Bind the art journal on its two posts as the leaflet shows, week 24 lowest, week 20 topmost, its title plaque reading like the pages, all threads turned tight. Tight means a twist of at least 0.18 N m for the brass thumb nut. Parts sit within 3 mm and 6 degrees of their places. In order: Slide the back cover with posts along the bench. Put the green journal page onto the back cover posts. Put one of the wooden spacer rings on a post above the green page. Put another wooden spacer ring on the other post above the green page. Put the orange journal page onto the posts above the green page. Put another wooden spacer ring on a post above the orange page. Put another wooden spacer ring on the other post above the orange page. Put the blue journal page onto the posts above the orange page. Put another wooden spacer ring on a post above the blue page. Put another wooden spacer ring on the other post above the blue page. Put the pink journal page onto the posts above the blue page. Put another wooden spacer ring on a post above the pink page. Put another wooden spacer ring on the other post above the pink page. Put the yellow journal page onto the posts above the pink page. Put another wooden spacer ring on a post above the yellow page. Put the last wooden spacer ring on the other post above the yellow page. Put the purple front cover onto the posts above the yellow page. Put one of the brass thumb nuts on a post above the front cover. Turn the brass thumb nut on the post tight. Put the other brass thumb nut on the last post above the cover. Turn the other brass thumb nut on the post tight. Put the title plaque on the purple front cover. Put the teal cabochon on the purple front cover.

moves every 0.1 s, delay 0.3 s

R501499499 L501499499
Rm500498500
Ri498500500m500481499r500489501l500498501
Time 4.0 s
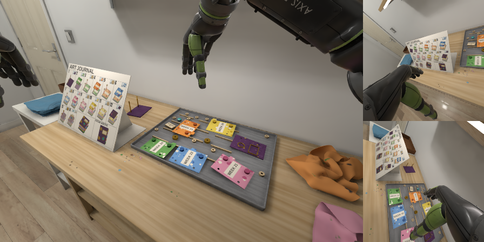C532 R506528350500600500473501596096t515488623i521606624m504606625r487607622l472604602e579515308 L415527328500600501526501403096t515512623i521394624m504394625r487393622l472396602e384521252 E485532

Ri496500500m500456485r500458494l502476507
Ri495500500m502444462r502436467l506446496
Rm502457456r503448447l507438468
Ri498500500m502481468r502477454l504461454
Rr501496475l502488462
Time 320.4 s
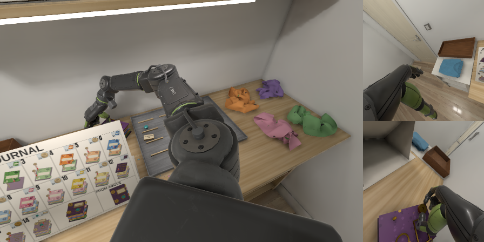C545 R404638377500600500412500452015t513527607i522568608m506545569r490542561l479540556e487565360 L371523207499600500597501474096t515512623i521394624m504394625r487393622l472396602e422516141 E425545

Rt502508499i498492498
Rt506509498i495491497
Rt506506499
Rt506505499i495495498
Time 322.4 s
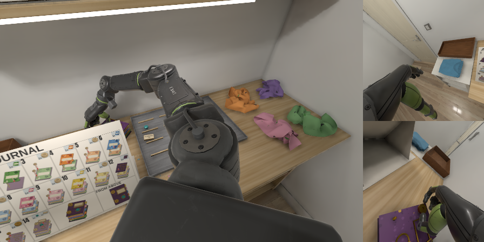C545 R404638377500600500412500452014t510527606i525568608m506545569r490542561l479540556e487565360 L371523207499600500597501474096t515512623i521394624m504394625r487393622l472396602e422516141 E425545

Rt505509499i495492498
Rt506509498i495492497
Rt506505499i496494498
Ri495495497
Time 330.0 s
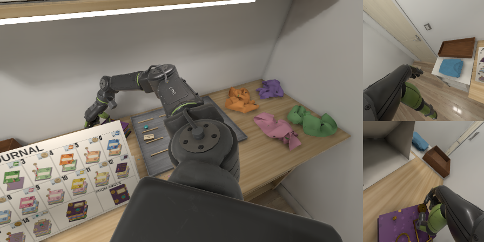C545 R404638377500600500412500452015t516527606i519569608m506545569r490542561l479540556e487565360 L371523207499600500597501474096t515512623i521394624m504394625r487393622l472396602e422516141 E425545

Rt496505500i504494499
Rt502508499i497492498
Rt506509499i495491498
Rt506506499
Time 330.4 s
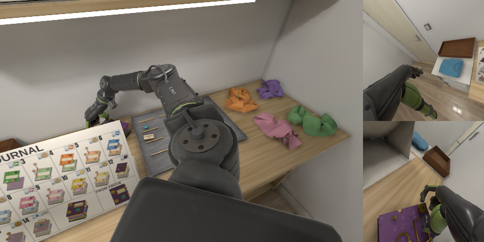C545 R404638377500600500412500452009t503530606i531563608m506545569r490542561l479540556e487565359 L371523207499600500597501474096t515512623i521394624m504394625r487393622l472396602e422516141 E425545

Rt506505499i496495498
Rt507504498i495495497
Rt507504497i494496496
Rt508504497i494495496
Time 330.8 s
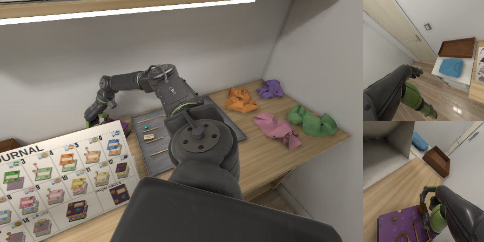C545 R404637377500600500412500452004t505534607i529560608m506545569r490542561l479540556e487565360 L371523207499600500597501474096t515512623i521394624m504394625r487393622l472396602e421516141 E425545

Rt508504497i494495496
Rt508504496i495494496
Rt508505496i496493496
Ri497492496
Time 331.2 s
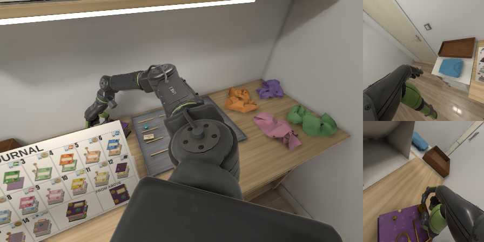C545 R404637377500600500412500452008t510532608i523565609m506545569r490542561l479540556e487565360 L371523207499600500597501474096t515512623i521394624m504394625r487393622l472396602e421516141 E425545

Rt502498499i497499499
Rt501497499i499502499
Rt500497499i500504500
Rt498498500i503504500
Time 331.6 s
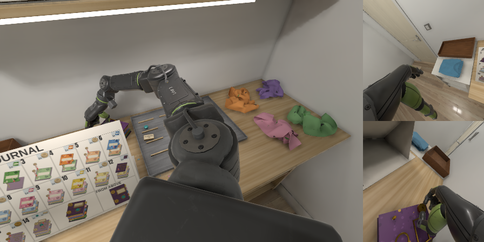C545 R404638377500600500412500452010t517530607i518565608m506545569r490542561l479540556e487565359 L371523207500600500597500474096t515512623i521394624m504394625r487393622l472396602e422516141 E425545

Rt492499500i507501500
Rt488502500i511497500
Rt488503500i511495500
Rt493505500i506495500
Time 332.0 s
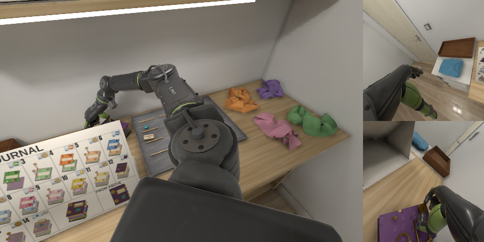C545 R404638377500600500412500452015t514527606i521568608m506545569r490542561l479540556e487565359 L371523207499600500597501474096t515512623i521394624m504394625r487393622l472396602e422516141 E425545

Rt500507500i500493499
Rt505509499i496492498
Rt506508498i495492497
Rt506505499i496494498
